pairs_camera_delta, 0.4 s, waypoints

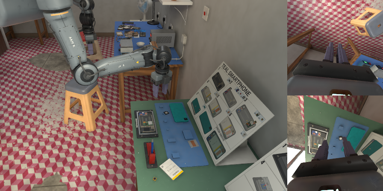R 83 -14 1062, -3 81 58, 84 -30 46, 46. L -341 -284 1343, -3 82 57, -31 -55 77, 15. Base. Camera 721, 3 -82 -58

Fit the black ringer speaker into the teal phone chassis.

R: position x=+9 y=+17 z=+7 rotation rx=+0.5 ry=-16.3 rz=-11.5 grip=-3 | L: position x=+0 y=-1 z=+0 | base forward=+0 left=+0 turn_left=+0.0
